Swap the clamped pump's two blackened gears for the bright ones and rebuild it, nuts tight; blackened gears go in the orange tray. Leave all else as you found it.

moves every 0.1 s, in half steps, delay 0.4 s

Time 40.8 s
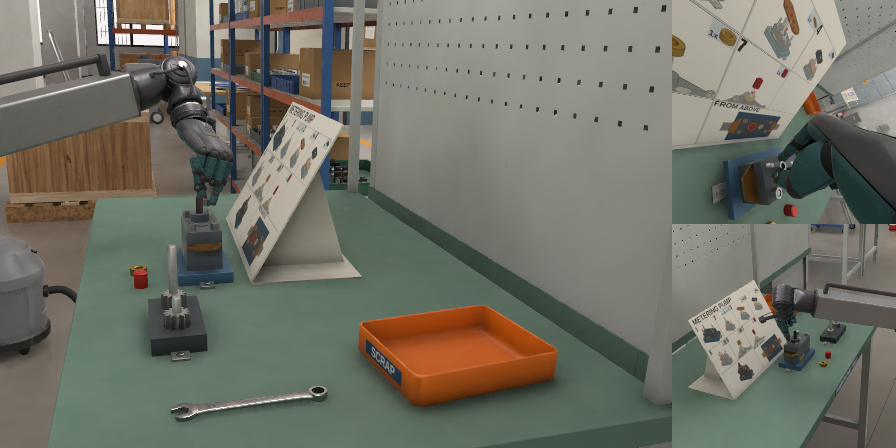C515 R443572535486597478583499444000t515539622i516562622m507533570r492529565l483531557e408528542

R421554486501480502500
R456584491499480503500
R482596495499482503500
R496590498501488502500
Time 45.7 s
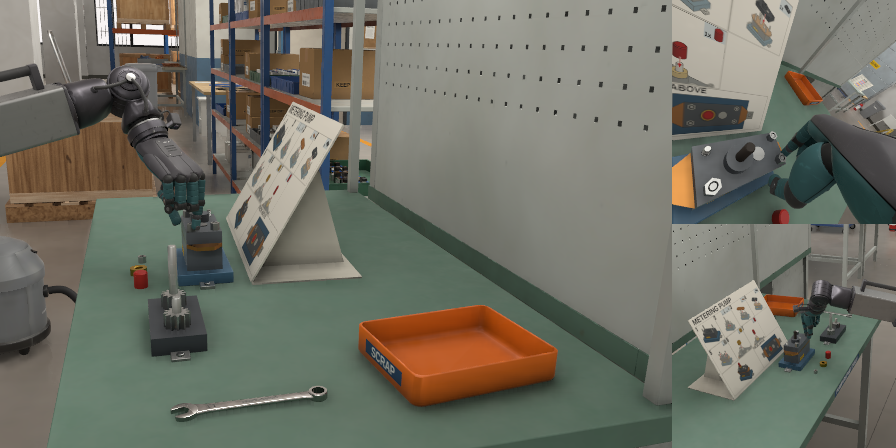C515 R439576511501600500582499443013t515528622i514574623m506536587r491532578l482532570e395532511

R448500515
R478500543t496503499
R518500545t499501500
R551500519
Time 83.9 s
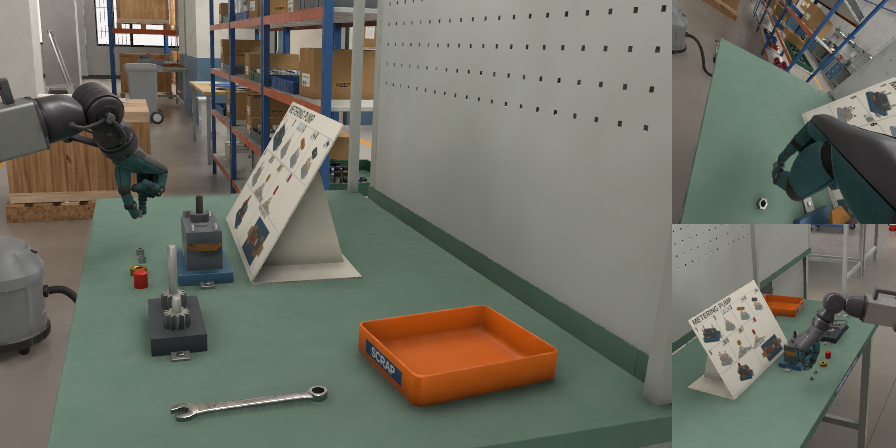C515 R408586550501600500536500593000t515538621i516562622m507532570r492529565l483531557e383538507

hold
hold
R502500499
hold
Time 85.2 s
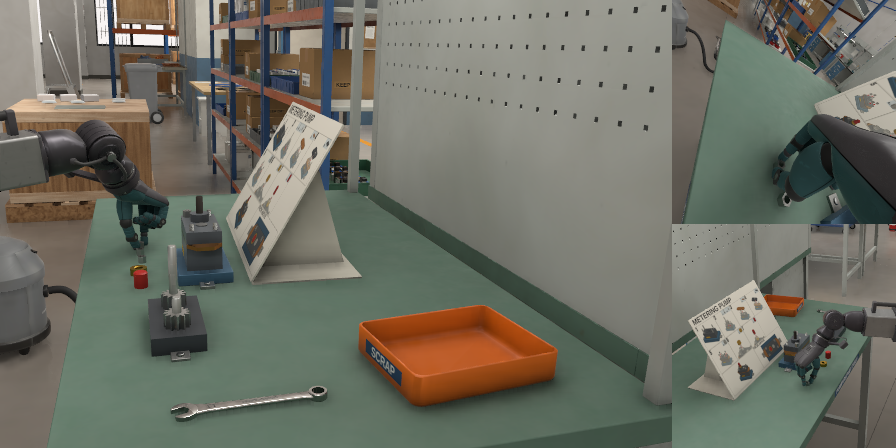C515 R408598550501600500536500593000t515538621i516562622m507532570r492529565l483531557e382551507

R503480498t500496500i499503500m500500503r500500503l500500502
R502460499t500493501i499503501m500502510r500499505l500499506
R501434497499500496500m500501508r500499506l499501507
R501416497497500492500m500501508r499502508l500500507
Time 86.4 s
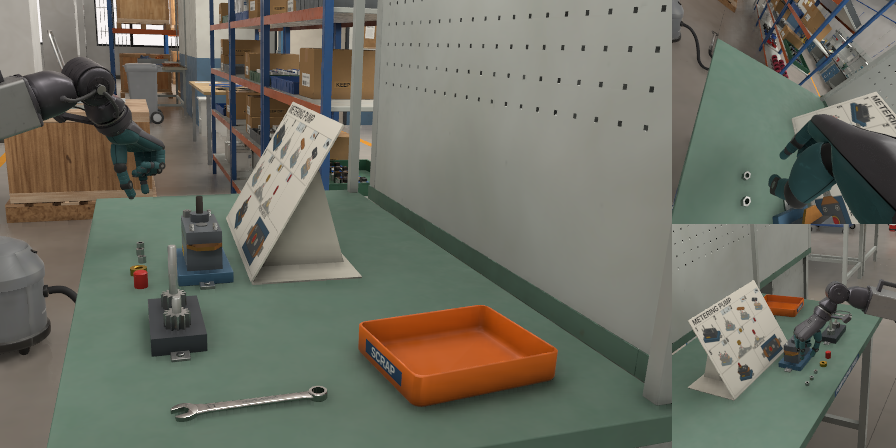C515 R409573550509600497536500593010t515528622i515568623m506535584r491531577l482532568e380528508

R565528450496500491500
R544546461497500492500
R523548480
R509540492
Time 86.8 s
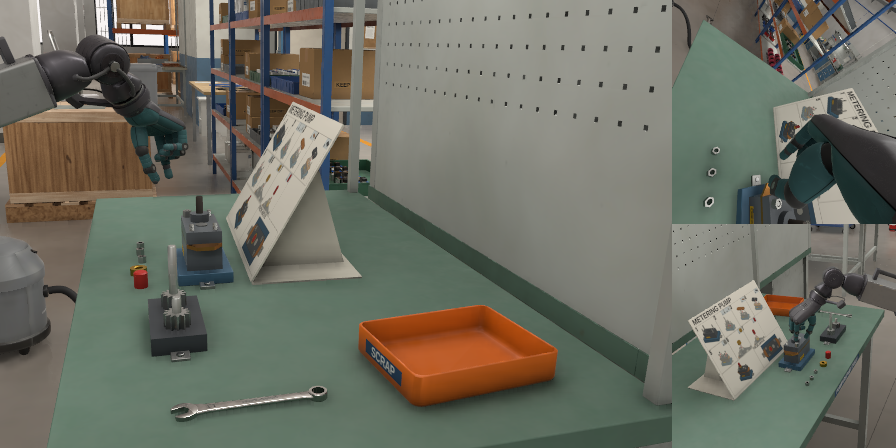C515 R425563540519598493536500593010t515527622i515568623m506536586r491532579l482532570e389522502

R501532497
R499522498
R500512500
R502504499
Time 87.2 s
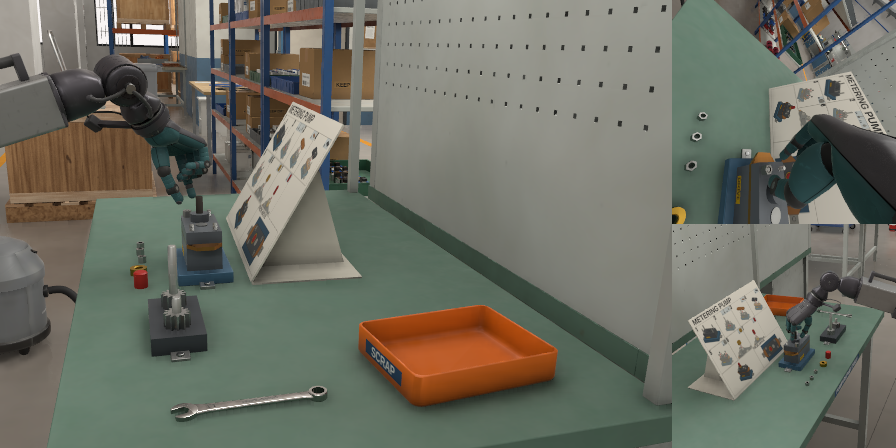C515 R435570532524597491536499593010t515527622i515568623m506536586r491532579l482532570e395529496

hold
hold
R509498477
R509498460
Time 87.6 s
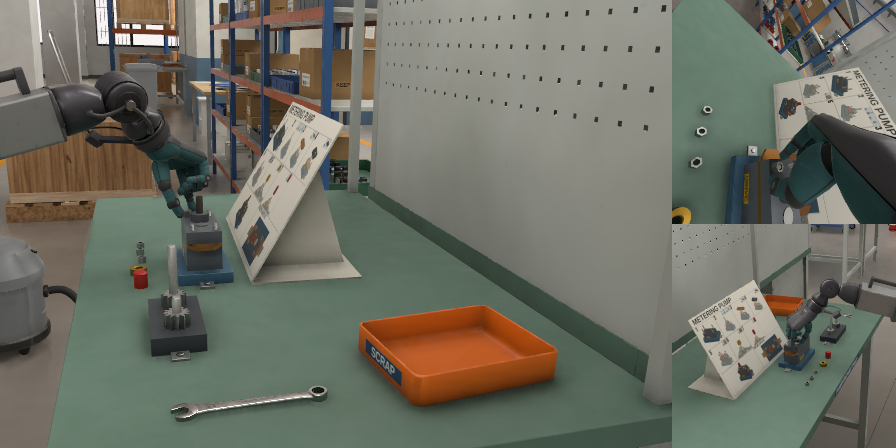C515 R435576532525596491536499593010t515527622i515568623m506536586r491532579l482532570e395533496

R484500477499502498500
R462500508
R476500543498500501500
R507500558i501491500
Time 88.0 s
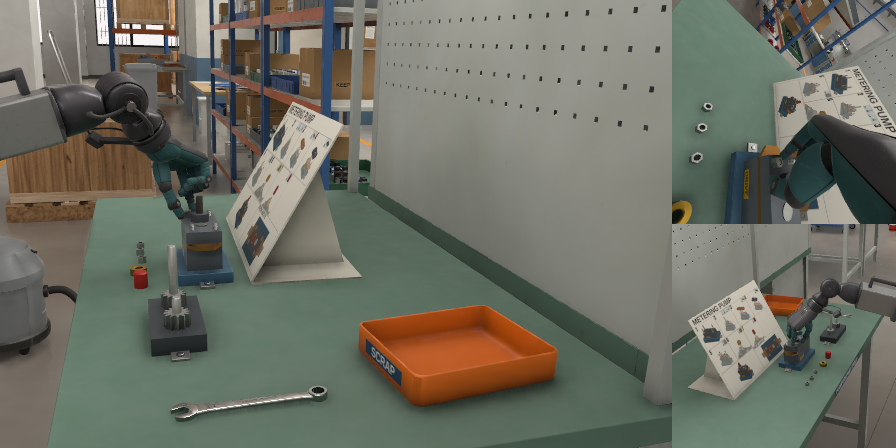C515 R436576529525596491536499593010t515527622i515568623m506536586r491532579l482532570e396533494

R541500533i500498500
R552500494
R528500452i500501500
R496500436t492506499
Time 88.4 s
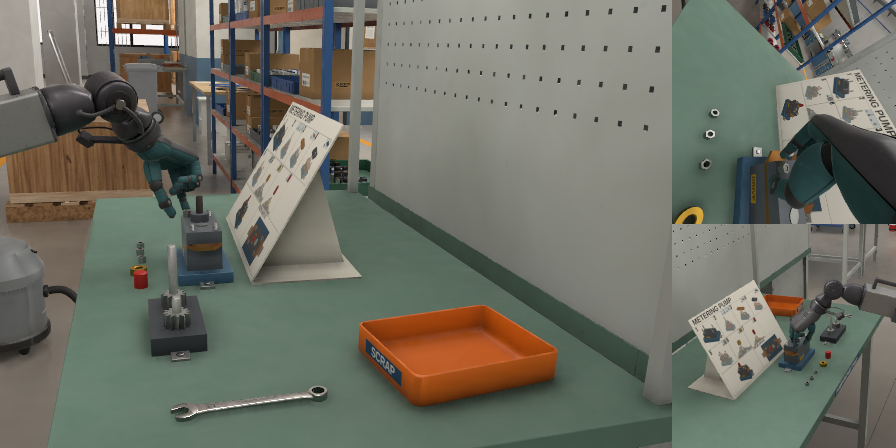C515 R432576533525596490536500593011t515527622i515569623m506536587r491532579l482532570e391533496

R461500463t498503499
R450500504
R471500543
R507500558i501492499
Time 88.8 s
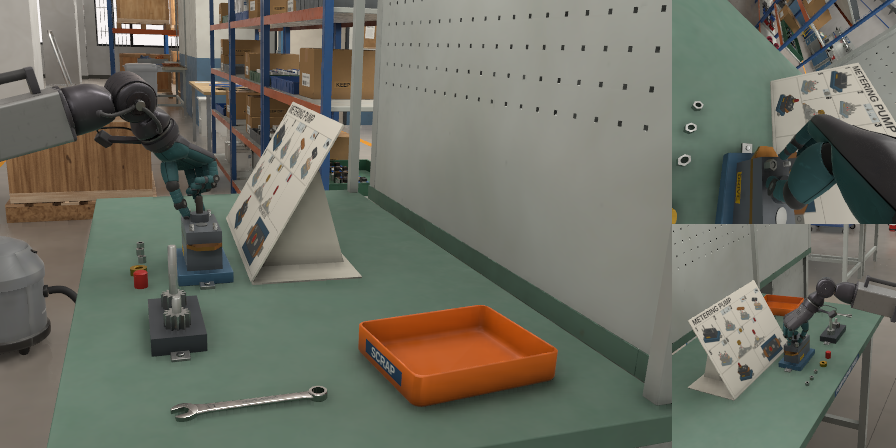C515 R438576530525596490536500593012t516525622i515568623m506536587r491532579l482532570e398533497

R544500533i500498500
R553500493
R528498452
R495500438t493507499
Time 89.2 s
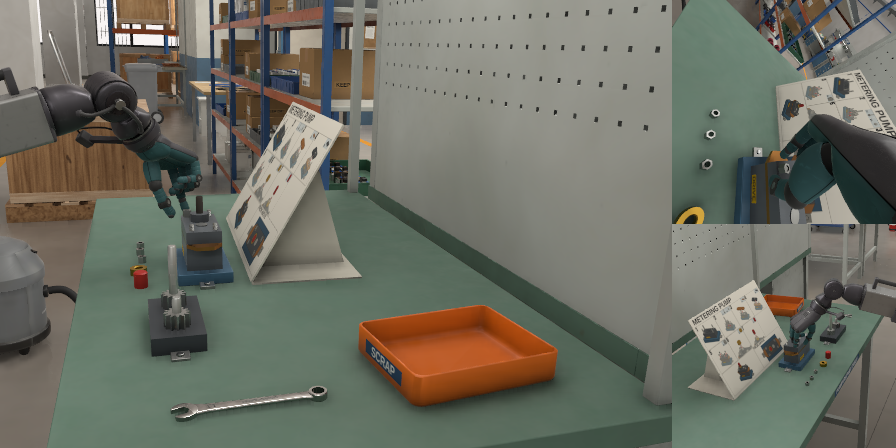C515 R431576531525596490536500593011t514527622i515570623m506536587r491532579l482532570e391533496

R461500463t498503500
R452500503t500501500
R473502542t501500500
R507500558i501492500
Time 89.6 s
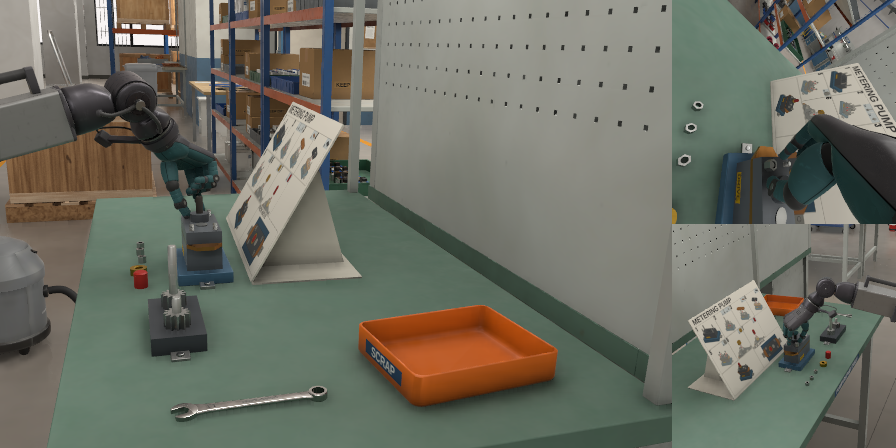C515 R438576530525596490536500593012t515526622i515568623m506536587r491532579l482532570e398533497

R543498532i500498500
R553498493
R529500454i500501500
R494502437t493507499
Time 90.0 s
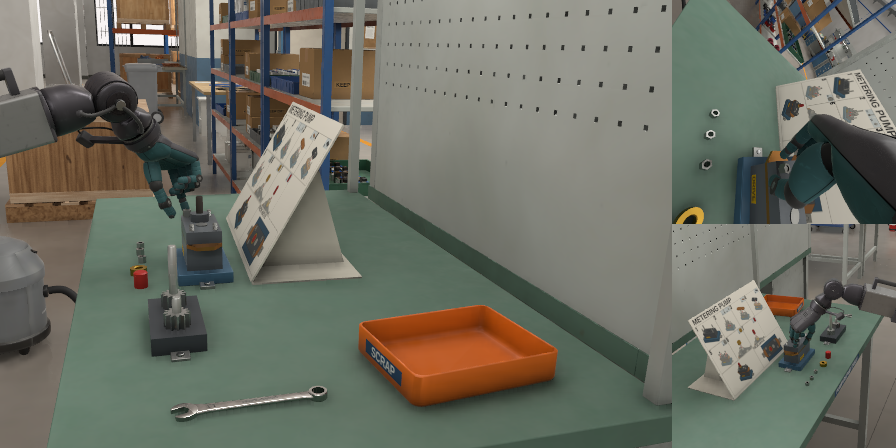C515 R432576533525596490536500593010t515527622i515569623m506536587r491532579l482532570e391533496

R460500462
R451498502t499501500
R472500545i501495500
R508500559i501491500
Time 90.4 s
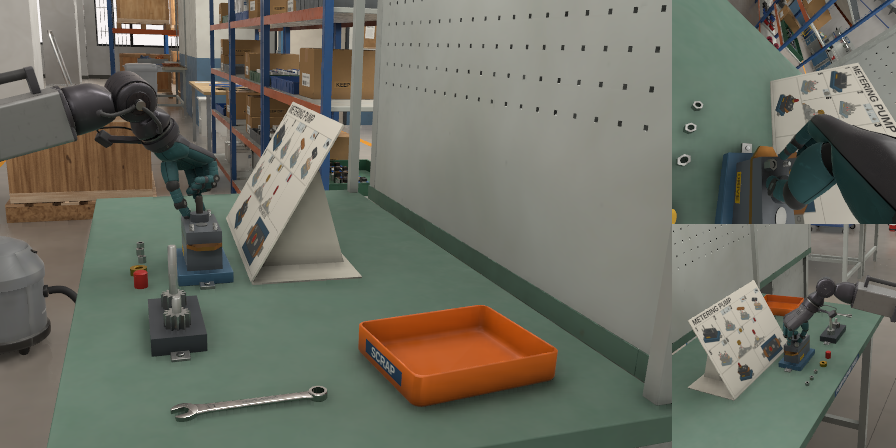C515 R438576532525596490536500593013t517525622i515568623m506536587r491532579l482532570e399533497

R544500533i500497500
R553500493t501499500
R528500452i500501500
R494500437t494507498
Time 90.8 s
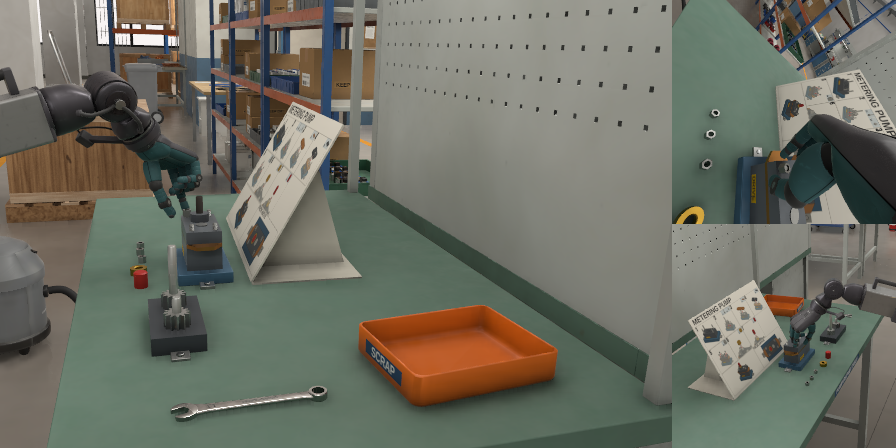C515 R431576533525596490536500593010t514528622i515569623m506536587r491532579l482532570e391533495

R460500462
R452500503t499501500
R474502544
R508500559i501491499
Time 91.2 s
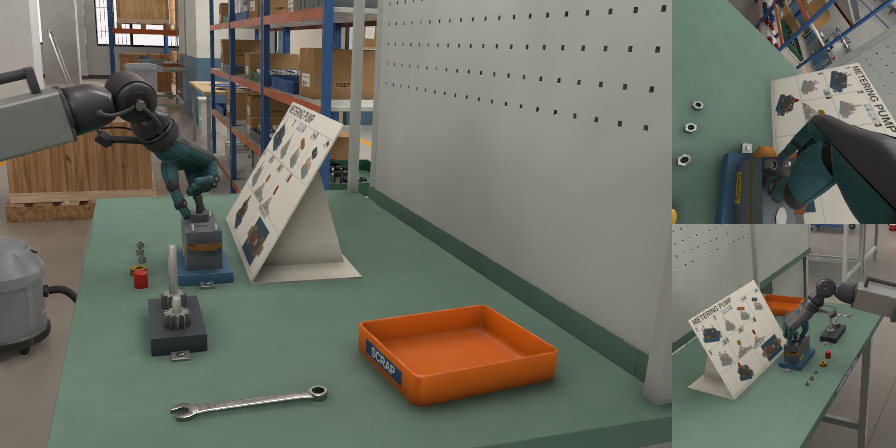C515 R438576530525596490536500593012t516525622i515568623m506536587r491532579l482532570e398533497

R542498534i500497500
R552498492
R528500452i500501500
R495502438t494507498i500501500
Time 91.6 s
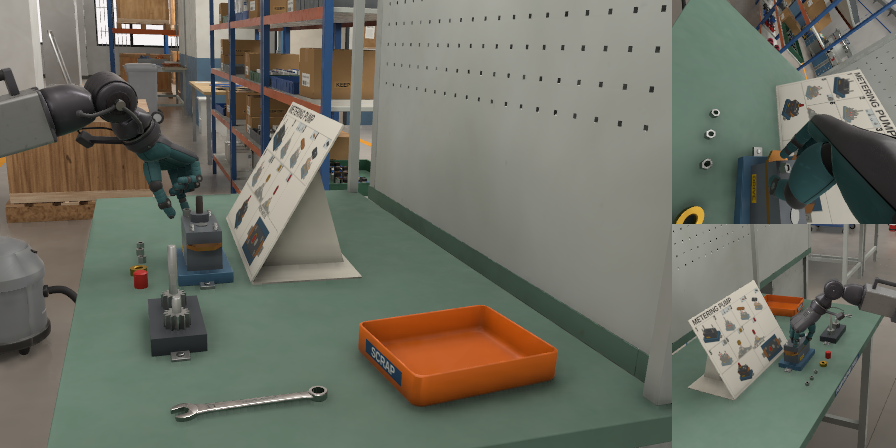C515 R432576533525596490536500593011t515527622i515569623m506536587r491532579l482532570e391533495

R461500463t499503499
R452498503t500501500
R471500543
R507500558i501492499
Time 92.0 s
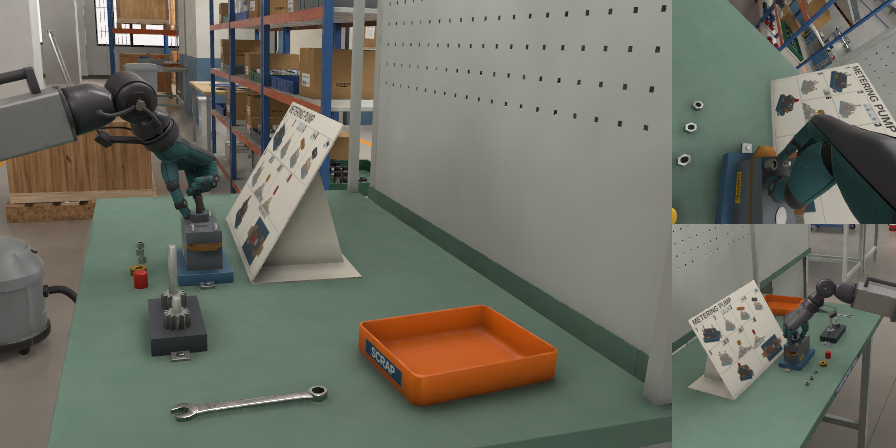C515 R438576530525596490536500593012t515525622i515568623m506536587r491532579l482532570e398533497

R543500532i500498500
R553500493
R529498454
R495500438t493507498
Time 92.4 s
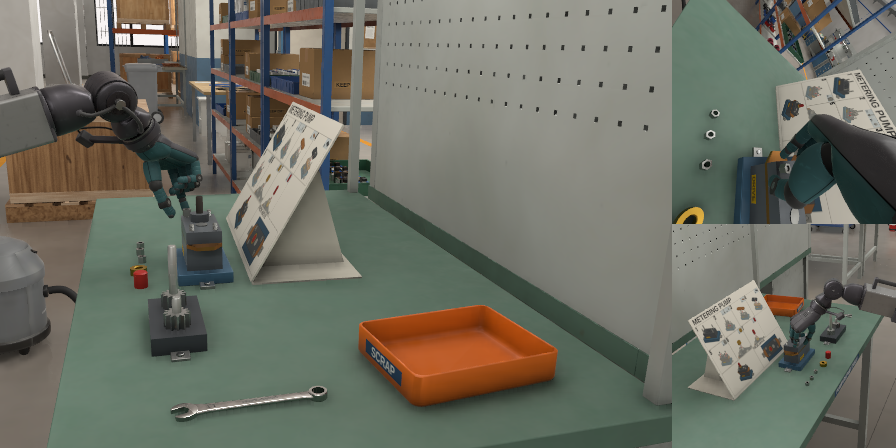C515 R431576531525596490536500593011t515527622i515570623m506536587r491532579l482532570e391533496

R460500462t498503499
R451500502
R473500542t501499500
R510500558i501492499
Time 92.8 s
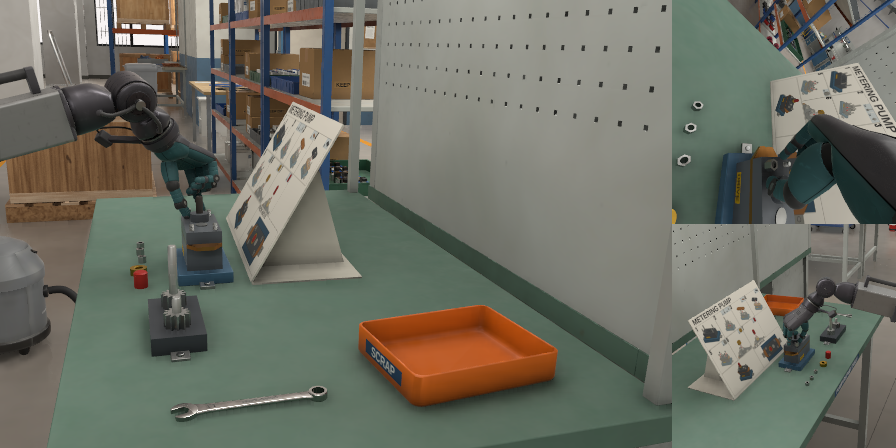C515 R438576532525596490536500593013t516524623i515568623m506536587r491532579l482532570e398533497

R544500533i500498500
R552500494
R528498452
R494500437t493507499
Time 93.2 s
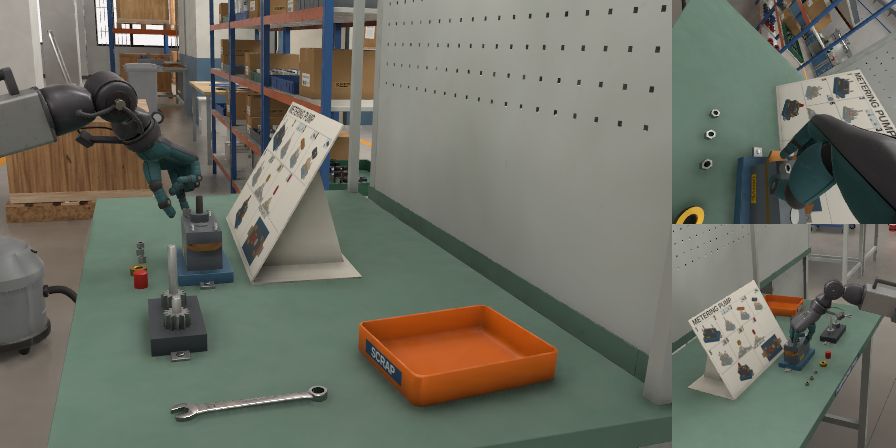C515 R432576533525596490536500593011t515527622i515569623m506536587r491532579l482532570e391533495

R461500463t497504500
R448500498t499501500
R459502511t501500500
R482500502i501491500
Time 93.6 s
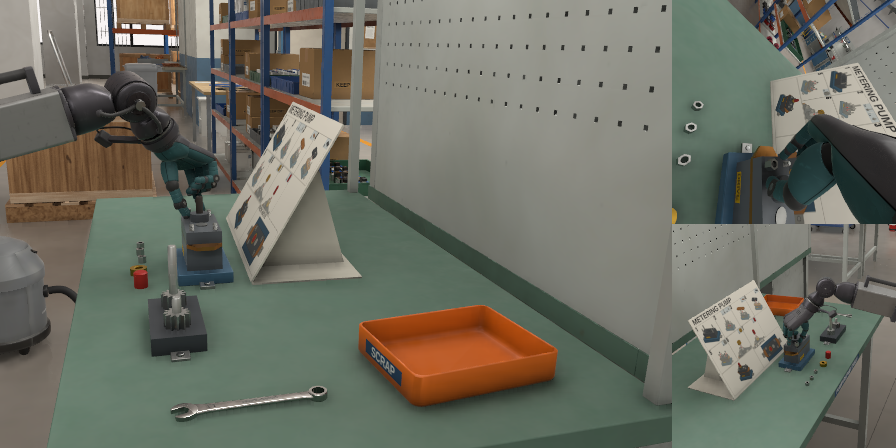C515 R438576530525596490536500593012t516525622i515568623m506536587r491532579l482532570e398533497

hold
Ri500499500
Ri500501500
hold
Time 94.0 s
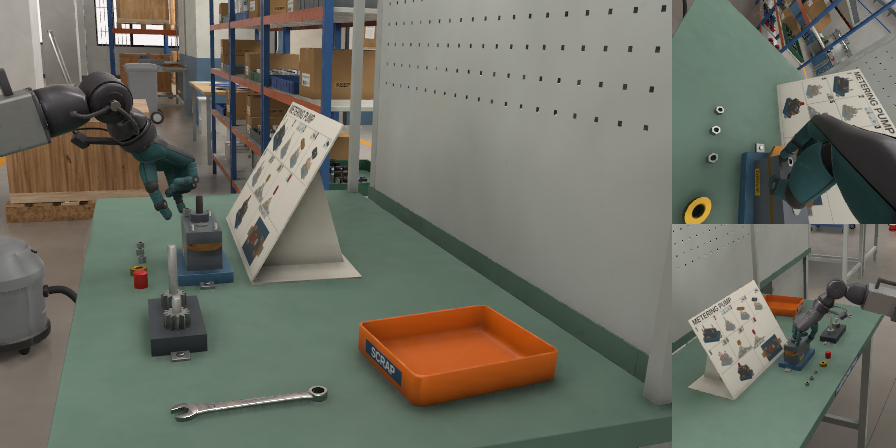C515 R430576529525596490536500593011t515527622i515569623m506536587r491532579l482532570e390533493

R508500516
R519500547
R537498548
R552498513
R542498470
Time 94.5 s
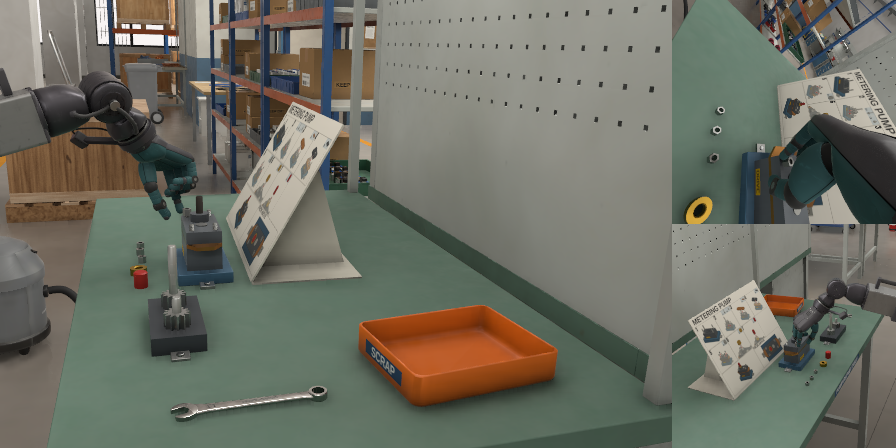C515 R430576529525596490536500593010t515527622i515568623m506536587r491532579l482532570e390533493

R512502439
R476502446t494506499
R449500481t498502500
R461500524
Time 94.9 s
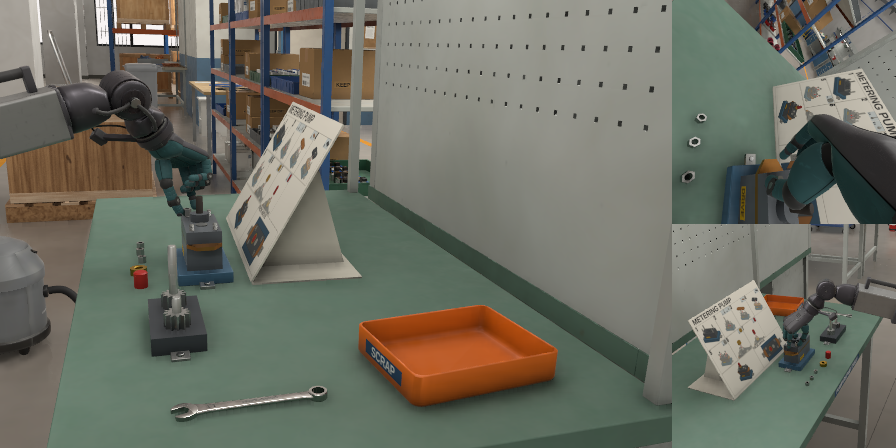C515 R435576536525596490536501593013t518525622i515568623m506536587r491532579l482532570e397533500

R491500554t501500500i502491500
R528498549i501495500
R552498513i500499500
R543498471
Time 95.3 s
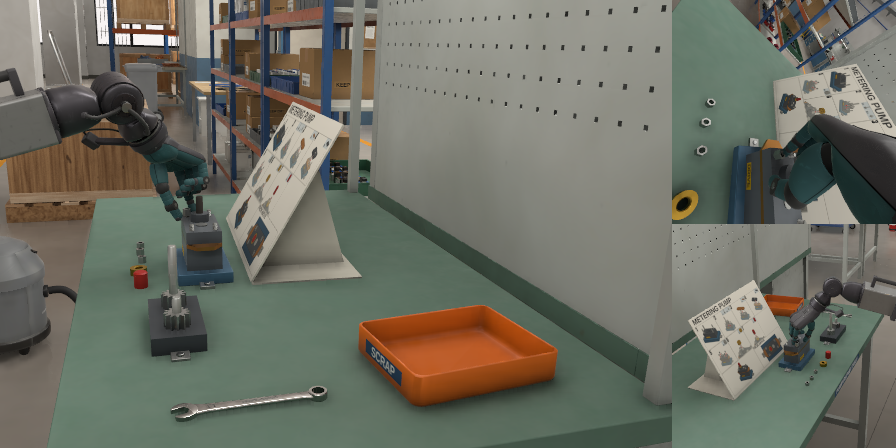C515 R435576527525596491536499593013t515527622i514574623m506536587r491532579l482532570e393533492

R512500442t494505499
R476502446t496506499
R449500481t499501500
R461500524
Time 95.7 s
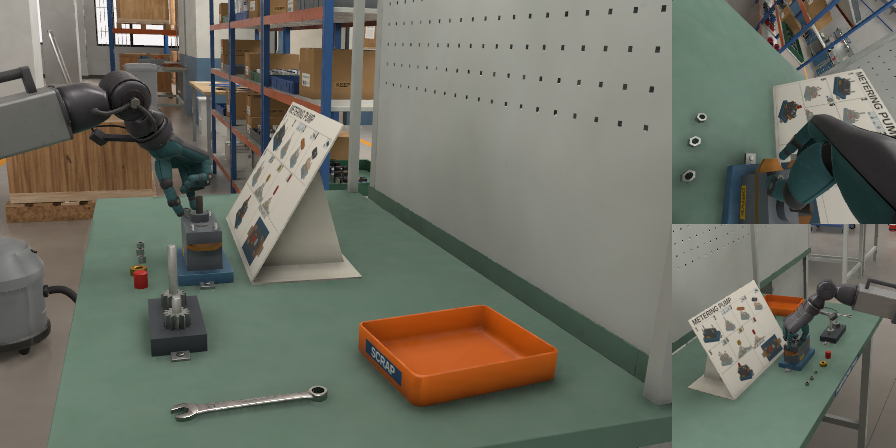C515 R436576536525596490536501593015t520522623i516567623m506536587r491532579l482532570e397533500

R489500555i501491500
R528500549
R552500513i500499500
R542498472
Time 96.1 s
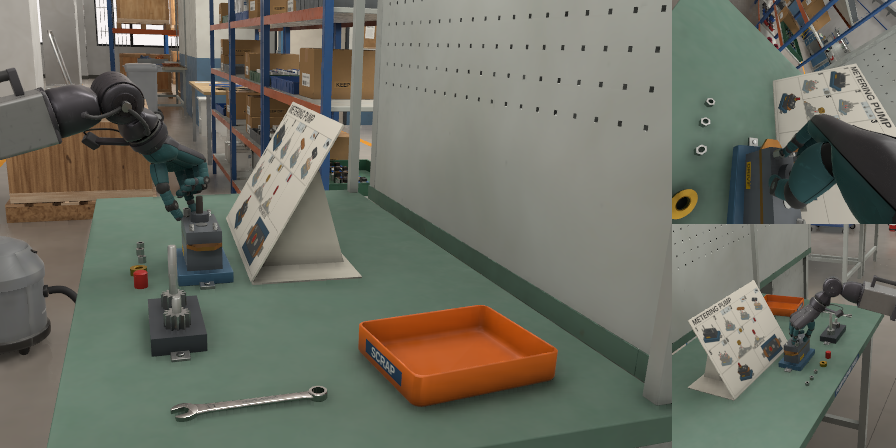C515 R434576528525596491537499593014t515528622i514576623m506536587r491532579l482532570e393533492

R512500442t495506499i500501500
R476500446
R449500481
R461500524
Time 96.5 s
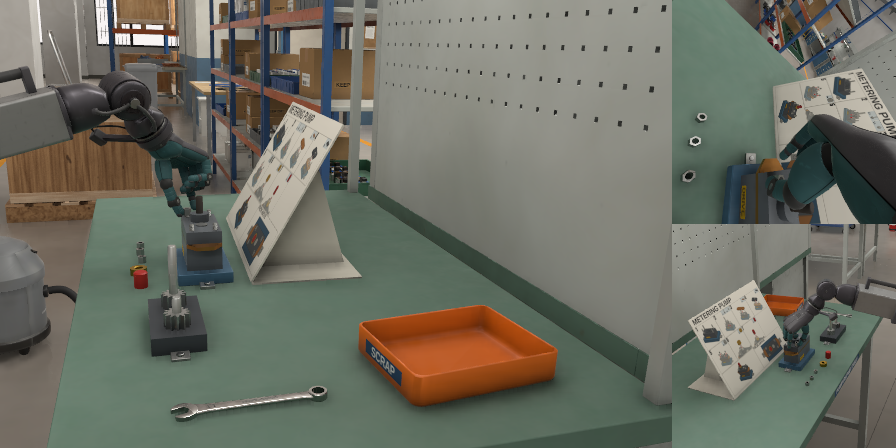C515 R435576536525596490536500593013t517524623i515567623m506536587r491532579l482532570e397533500

R489500555t501500500i502491500
R528500549i501495500
R553500515i500499500
R543498471
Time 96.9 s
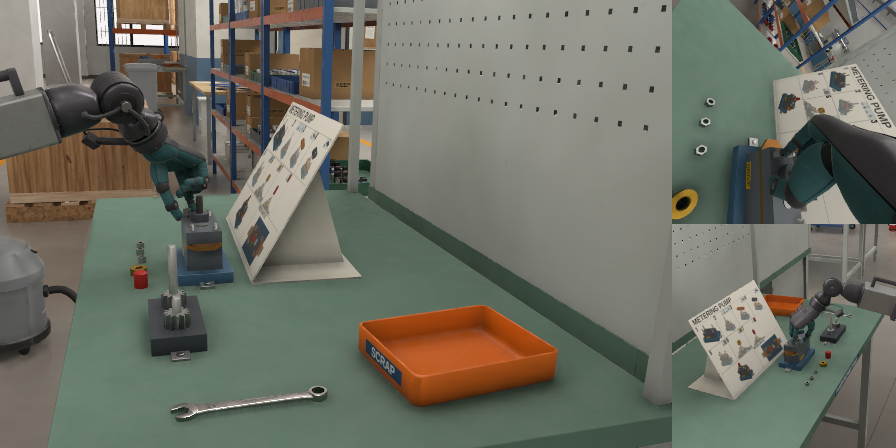C515 R435576527525596491537499593013t514527622i514573623m506536587r491532579l482532570e393533492

R512500439t494505499
R476502446t496506499
R450500483t499502499
R459500525
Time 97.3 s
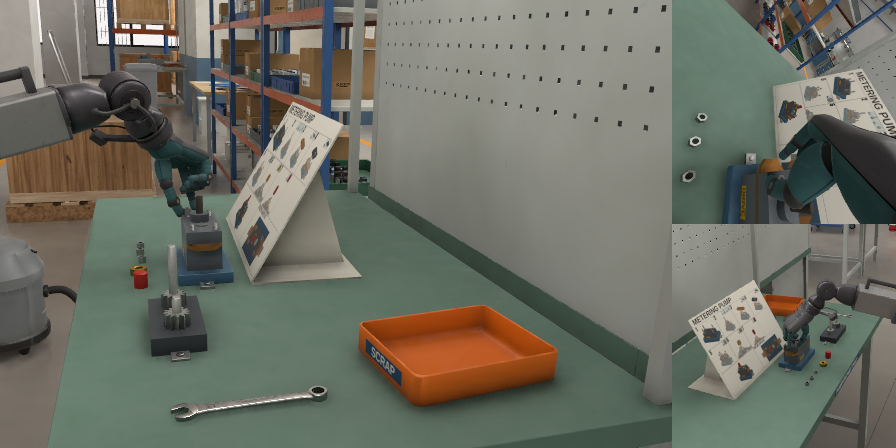C515 R436576536525596490536501593015t520522623i516567623m506536587r491532579l482532570e397533500

R487500557i501491500
R528498549
R552500513t500499501i500499500
R542500472
